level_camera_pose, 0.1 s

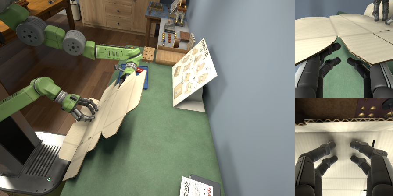R -203 656 511, 82 56 -11, 14 -2 99, 29, tips 18 -24 147, 18 21 146, -18 23 146, -18 -23 147. L -52 552 564, -13 35 -93, -51 78 37, 14, tips 19 15 147, 18 -15 147, -18 -15 146, -18 15 147. Base. Camera 1495, 8 70 71, 99 -12 0
R449664378582556489514498599029t500500500i500500500m500500500r500500500 L487638391487535407449578537014t500500500i500500500m500500500r500500500 B500500500

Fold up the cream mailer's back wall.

R451667377582556487515500599049t500496502i500516505m500505501 L486638386487534407449578536014i500499500
